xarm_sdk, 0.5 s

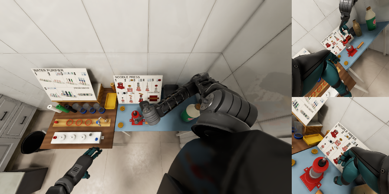R 323 -246 241, 1 1 -100, 73 -69 0, 43, tips 15 18 125, 24 76 126, 7 76 125, -10 40 66. L 386 147 312, 1 0 -100, -24 97 0, 96, tips 15 12 123, 21 -106 124, 4 -106 125, -13 -107 122. Base. Head -60 63. Camera 192 -55 917, 23 -39 -89, -87 -50 0
right.set_servo_cartesian([323.4, -245.7, 240.5, -179.8, -0.9, 46.6])
right.set_gripper_position(383)
right.move_thumb(14.9, 17.9, 124.6)
right.move_index(24.1, 76.1, 125.7)
right.move_middle(6.5, 76.1, 124.9)
right.move_ring(-10.1, 40.0, 66.0)
left.set_servo_cartesian([385.7, 146.9, 312.2, 179.8, 0.3, -166.2])
left.set_gripper_position(850)
left.move_thumb(15.0, 12.0, 123.1)
left.move_index(21.1, -105.7, 124.2)
left.move_middle(4.0, -106.2, 125.3)
left.move_ring(-12.6, -106.9, 121.5)
base.move(0.0, 0.0, 0.0)
head.move(-60.0, 63.1)

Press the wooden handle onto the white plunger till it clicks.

right.set_servo_cartesian([253.9, -248.3, 115.3, -180.1, 0.2, 31.1])
right.set_gripper_position(381)
right.move_thumb(14.8, 18.1, 124.6)
right.move_index(24.1, 75.9, 125.7)
right.move_middle(6.5, 75.7, 125.0)
right.move_ring(-10.1, 40.2, 65.6)
left.set_servo_cartesian([385.2, 146.7, 311.8, 179.8, 0.3, -166.2])
base.move(-0.1, 0.1, 0.0)
head.move(-59.9, 63.1)
